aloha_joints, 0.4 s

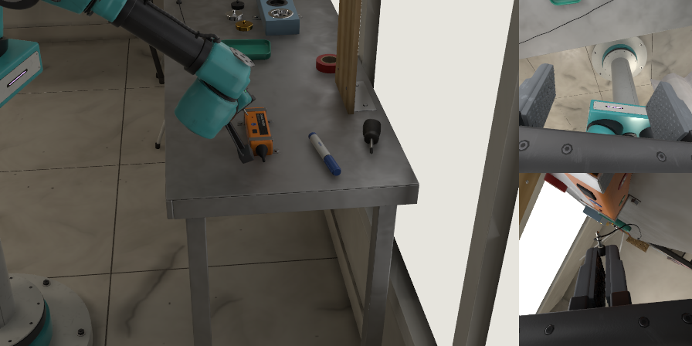R joints -4 61 71 56 61 15, 714 -6 74, -1 92 -40, -72 -28 -64, 6. L joints -15 18 102 -21 66 25, 557 242 326, 0 0 -100, 0 -100 0, 94. Camera 1136 -1295 801, -23 80 -55, 96 28 0
[-0.258, 0.320, 1.788, -0.370, 1.152, 0.429, 1.00, -0.069, 1.063, 1.232, 0.980, 1.060, 0.266, 0.06]

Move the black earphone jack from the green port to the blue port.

[-0.258, 0.320, 1.788, -0.370, 1.152, 0.430, 1.00, -0.027, 1.071, 1.259, 1.192, 1.039, 0.368, 0.00]
